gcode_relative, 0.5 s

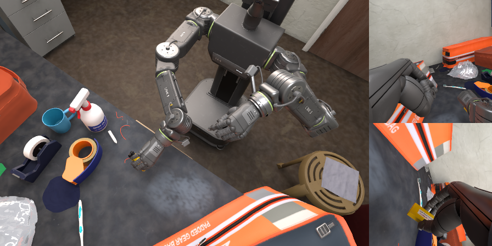R 750 -25 100, 41 -44 -80, 91 27 32, 18, tips 14 18 105, 18 48 106, 3 48 106, -10 48 102, -23 44 92. L 606 123 329, 38 -52 -77, -91 -8 -40, 0, tips 18 -37 68, 14 -40 104, 5 -37 63, -9 -34 56, -19 -32 51. Camera 862 158 819, -41 -19 -89, -56 82 9

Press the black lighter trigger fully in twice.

T1 G91 G1 X-5.0 Y13.2 Z45.3 A-29.3 B-13.7 C9.1 S3.0
T1 M100 (middle) 0.3 0.0 -0.9
T1 M100 (ring) -0.5 0.5 1.0
T2 G91 G1 X69.0 Y-109.9 Z-36.8 A25.1 B-6.9 C7.1 S0.0
